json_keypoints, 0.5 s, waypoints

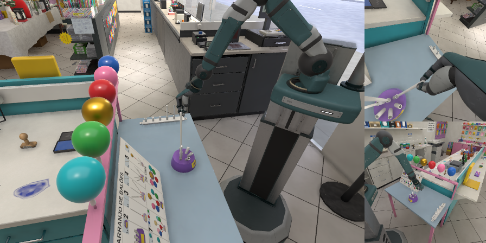R 286 -463 105, 37 20 -91, -22 -93 -29, 0, tips 15 37 125, 16 56 126, 7 44 68. Base. Camera 978 -18 673, -67 -43 -60, -55 83 3
{"arm": {"points": [241.3, -487.2, 214.3, 287.8, -454.1, 108.3, 283.4, -472.7, 102.5], "thumb": [15.4, 37.4, 124.5], "index": [16.1, 56.0, 125.6], "middle": [6.6, 43.9, 68.4]}, "base": [0.0, 0.0, 0.000]}

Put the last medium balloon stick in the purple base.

{"arm": {"points": [243.6, -486.4, 209.5, 289.9, -453.3, 103.3, 285.5, -471.9, 97.5], "thumb": [16.7, 43.2, 122.8], "index": [17.0, 50.4, 123.9], "middle": [6.6, 43.9, 69.0]}}
